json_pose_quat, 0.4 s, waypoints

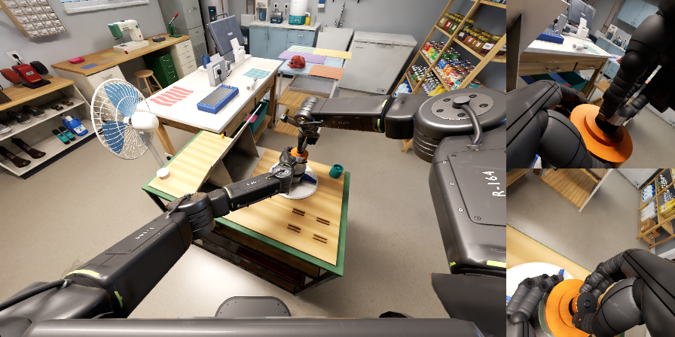R 644 -195 212, -14 11 -98, 79 -59 -18, 19, tips 13 23 104, 20 54 105, 5 55 105, -8 36 47, -18 35 43. L 642 -193 171, 47 -81 -36, -86 -50 0, 69, tips 13 2 105, 18 -79 105, 4 -81 105, -11 -78 102, -23 -76 91. Base. Head 0 49. Camera 134 -2 669, 66 0 -75, 0 -100 0
{"right": {"position": [0.644, -0.195, 0.212], "rotation": [0.081, -0.890, -0.448, 0.037], "gripper": 0.019, "thumb": [0.013, 0.023, 0.104], "index": [0.020, 0.054, 0.105], "middle": [0.005, 0.055, 0.105], "ring": [-0.008, 0.036, 0.047], "little": [-0.018, 0.035, 0.043]}, "left": {"position": [0.642, -0.193, 0.171], "rotation": [0.282, 0.715, -0.411, 0.491], "gripper": 0.069, "thumb": [0.013, 0.002, 0.105], "index": [0.018, -0.079, 0.105], "middle": [0.004, -0.081, 0.105], "ring": [-0.011, -0.078, 0.102], "little": [-0.023, -0.076, 0.091]}, "base": [0.000, 0.000, 0.000], "head": [-0.002, 0.848]}

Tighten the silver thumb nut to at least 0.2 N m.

{"right": {"position": [0.643, -0.195, 0.212], "rotation": [0.082, -0.936, -0.340, 0.031], "gripper": 0.004, "thumb": [0.016, 0.044, 0.097], "index": [0.019, 0.045, 0.102], "middle": [0.005, 0.044, 0.102], "ring": [-0.009, 0.036, 0.047]}, "left": {"position": [0.643, -0.192, 0.171], "rotation": [0.283, 0.713, -0.413, 0.490], "gripper": 0.068, "index": [0.018, -0.077, 0.106], "ring": [-0.011, -0.077, 0.102]}, "head": [0.000, 0.848]}
